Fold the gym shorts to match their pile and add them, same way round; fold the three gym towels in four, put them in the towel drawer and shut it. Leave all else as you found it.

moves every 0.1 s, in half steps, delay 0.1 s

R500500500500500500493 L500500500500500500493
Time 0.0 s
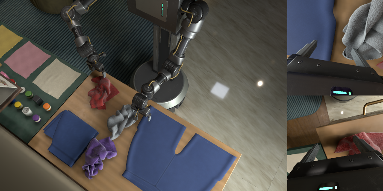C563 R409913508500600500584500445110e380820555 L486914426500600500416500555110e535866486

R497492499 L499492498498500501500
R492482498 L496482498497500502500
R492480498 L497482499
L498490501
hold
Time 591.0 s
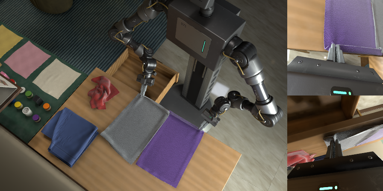C563 R487914464477573436588487454004e450845542 L578914401448573456426487565004e660844394

hold
hold
R499500501 L503500500
R500500503 L505500503
R501500507 L508500509499498499500
R502500509500498500500 L512500513
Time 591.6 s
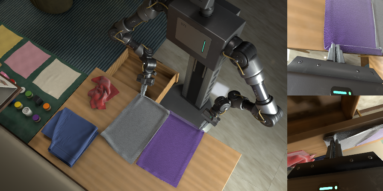C563 R487914465477573436588487454004e450845543 L579914402448573456425487565004e660845396

R505502512 L512502516500496500500
R506502513500498500500 L512504516e514510525
R506504513 L512506513e517508528
R505508512501498501500 L512508513499498499500e516508524
R504508510 L508508509e510506520
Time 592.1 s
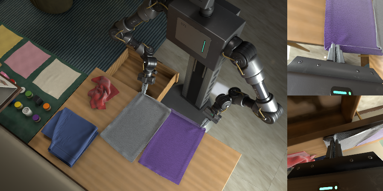C563 R489915468478573435588487455004e451846545 L582915407449573455425487564004e663847401

R501506507 L505506506e509504516
R500504503 L503504503e507502507
R499502501 Le503502503
L500500497
hold
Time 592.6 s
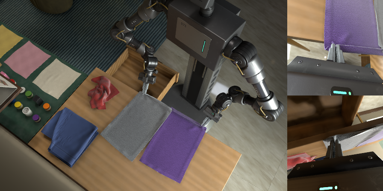C563 R490916469478573435589487456004e452847546 L583917408449573454424487564004e665848404

R497500500500500500512 L500500497500500500512
hold
hold
hold
hold
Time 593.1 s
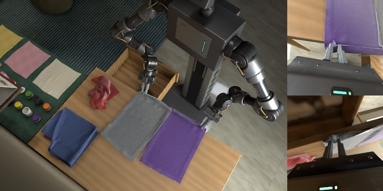C563 R490916469478573435589487455016e452847546 L583917408449573454424487564016e665847404

hold
hold
hold
L497498500
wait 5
R503496506500500500516 L505498506500500500516
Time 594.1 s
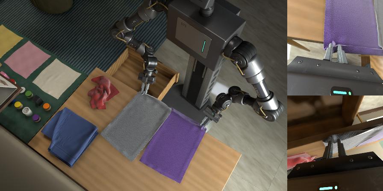C563 R490916469478573435589487456016e452847546 L583916408449573454424487564016e664848404

R508492512500500500523 L508492512500500500523e513502518
R510480518 L509480516e525500528
R510466518500500500507 L509466516500500500523e529498533
R508458512501500499500 L506458513503500497500e529494530
R504456504506500497500 L501454507504500496500e524494527
